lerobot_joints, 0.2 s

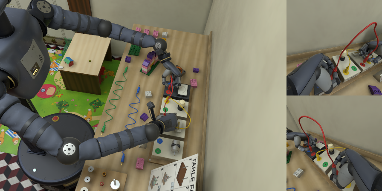R joints 68 22 -77 55 109 -39 5, 686 -27 85, -22 63 -74, 94 34 1, 2, tips 16 35 107, 18 58 109, 6 45 62, -10 44 55, -22 42 50. L joints 52 30 -45 59 90 -50 6, 696 137 85, -11 -66 -74, -98 17 -2, 2, tips 19 -34 107, 18 -57 108, 7 -45 62, -10 -43 56, -22 -42 51. Torso joints 684. Base. Camera 644 -663 1104, -6 58 -81, 99 15 4
{"right_j1.pos": 67.8, "right_j2.pos": 21.7, "right_j3.pos": -76.6, "right_j4.pos": 54.6, "right_j5.pos": 109.1, "right_j6.pos": -38.8, "right_j7.pos": 5.1, "right_grip.pos": 2, "right_thumb_x.pos": 16.2, "right_thumb_y.pos": 35.1, "right_thumb_z.pos": 107.0, "right_index_x.pos": 18.5, "right_index_y.pos": 58.0, "right_index_z.pos": 108.9, "right_middle_x.pos": 6.2, "right_middle_y.pos": 45.4, "right_middle_z.pos": 62.1, "right_ring_x.pos": -10.2, "right_ring_y.pos": 43.9, "right_ring_z.pos": 55.4, "right_little_x.pos": -21.9, "right_little_y.pos": 41.7, "right_little_z.pos": 50.3, "left_j1.pos": 52.5, "left_j2.pos": 29.9, "left_j3.pos": -44.7, "left_j4.pos": 59.4, "left_j5.pos": 89.5, "left_j6.pos": -49.7, "left_j7.pos": 6.1, "left_grip.pos": 2, "left_thumb_x.pos": 19.4, "left_thumb_y.pos": -34.0, "left_thumb_z.pos": 106.5, "left_index_x.pos": 18.4, "left_index_y.pos": -57.2, "left_index_z.pos": 108.2, "left_middle_x.pos": 6.6, "left_middle_y.pos": -45.4, "left_middle_z.pos": 62.3, "left_ring_x.pos": -9.9, "left_ring_y.pos": -42.9, "left_ring_z.pos": 55.7, "left_little_x.pos": -22.4, "left_little_y.pos": -41.6, "left_little_z.pos": 50.7, "t1.pos": 683.6, "forward.pos": 0.0, "left.pos": 0.0, "turn_left.pos": 0.0}

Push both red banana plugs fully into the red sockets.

{"right_j1.pos": 67.7, "right_j2.pos": 22.0, "right_j3.pos": -76.6, "right_j4.pos": 55.0, "right_j5.pos": 109.1, "right_j6.pos": -38.6, "right_j7.pos": 5.1, "right_grip.pos": 0, "right_thumb_x.pos": 20.8, "right_thumb_y.pos": 59.7, "right_thumb_z.pos": 89.9, "right_index_x.pos": 23.8, "right_index_y.pos": 34.5, "right_index_z.pos": 90.9, "right_middle_x.pos": 6.2, "right_middle_y.pos": 45.5, "right_middle_z.pos": 62.1, "right_ring_x.pos": -10.3, "right_ring_y.pos": 43.8, "right_ring_z.pos": 55.6, "right_little_x.pos": -21.9, "right_little_y.pos": 42.3, "right_little_z.pos": 49.7, "left_j1.pos": 52.5, "left_j2.pos": 29.9, "left_j3.pos": -44.9, "left_j4.pos": 59.7, "left_j5.pos": 89.3, "left_j6.pos": -49.7, "left_j7.pos": 6.4, "left_grip.pos": 0, "left_thumb_x.pos": 19.7, "left_thumb_y.pos": -46.1, "left_thumb_z.pos": 99.6, "left_index_x.pos": 20.4, "left_index_y.pos": -47.1, "left_index_z.pos": 102.2, "left_middle_x.pos": 6.6, "left_middle_y.pos": -45.3, "left_middle_z.pos": 61.8, "left_ring_x.pos": -10.0, "left_ring_y.pos": -43.0, "left_ring_z.pos": 55.6, "left_little_x.pos": -21.8, "left_little_y.pos": -42.0, "left_little_z.pos": 50.4, "t1.pos": 683.5, "forward.pos": 0.0, "left.pos": 0.0, "turn_left.pos": 0.0}
